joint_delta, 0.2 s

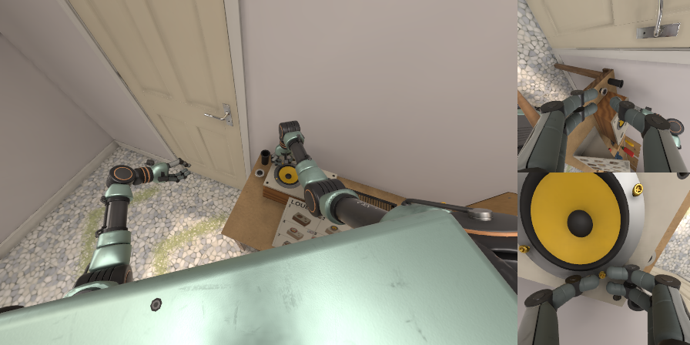R joints 31 0 56 0 -87 -79, 577 -238 932, 0 0 -100, 19 98 0, 8, tips 0 -15 129, 12 12 130, -12 10 130. L joints 12 19 81 66 -70 111, 576 209 1031, 41 -68 -61, 32 -52 79, 17, tips 0 17 145, 12 -16 147, -12 -17 147. Torso joints 924. Base. Camera 120 -14 1670, 50 -11 -86, -21 -98 0

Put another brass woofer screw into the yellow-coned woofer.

R500500499500501500511t500494500i500507501m500505500 L500500500500500500499t500500500i500500500m500500500 B500500500
